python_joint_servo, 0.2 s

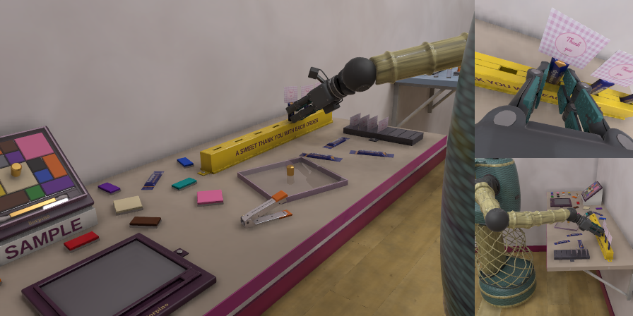R joints 90 49 78 111 -148 -42 68, 866 -114 81, 78 32 -54, 39 -92 1, 26. Torso joints 566. Base. Camera -159 508 388, 87 -35 -35, -39 -92 -5
arm.servo_j([1.563, 0.849, 1.362, 1.934, -2.578, -0.741, 1.194])
arm.gripper.move(0.026)
torso.move(0.566)
base.move(0.000, 0.000, 0.000)

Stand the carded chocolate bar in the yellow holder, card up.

arm.servo_j([1.558, 0.844, 1.357, 1.924, -2.578, -0.739, 1.190])
arm.gripper.move(0.038)
